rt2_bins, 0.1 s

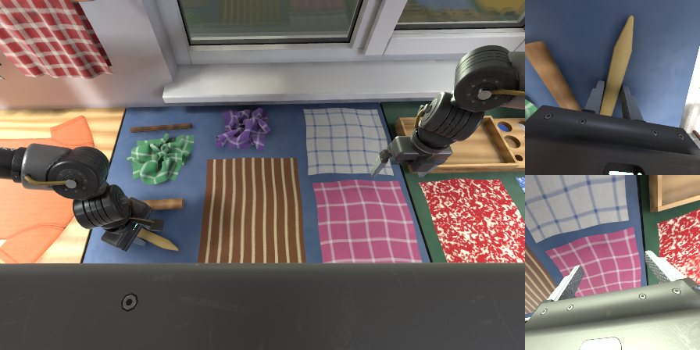R 430 -346 900, 0 0 -100, 0 -100 0, 110. L 299 313 792, 0 0 -100, -92 39 0, 30. Base. Head 0 62. Camera 115 0 1475, 47 0 -88, 0 -100 0

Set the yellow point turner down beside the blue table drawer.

0 128 128 128 128 128 128 0 128 128 128 128 128 128 191 128 128 128 128 128
